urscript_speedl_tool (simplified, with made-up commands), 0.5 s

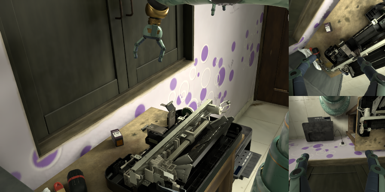R 254 177 1010, 0 100 0, -61 0 -79, 83, tips 0 -49 96, 0 49 97. L -8 260 784, -24 97 -10, 97 25 7, 63, tips 0 37 96, 0 -37 97. Camera 560, -3 44 90, 100 7 0

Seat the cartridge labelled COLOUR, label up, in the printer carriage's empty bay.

right: speedl(in_tool([-0.002, 0.001, 0.085, 0.00, 0.00, 0.00]), a=5)
right: rq_move(0)
right: set_thumb([0.000, 0.000, 0.000])
right: set_index([0.000, 0.000, 0.000])
left: speedl(in_tool([0.008, 0.020, 0.084, 0.00, 0.00, 0.00]), a=5)
left: rq_move(60)
left: set_thumb([0.000, 0.000, 0.000])
left: set_index([0.000, 0.000, 0.000])
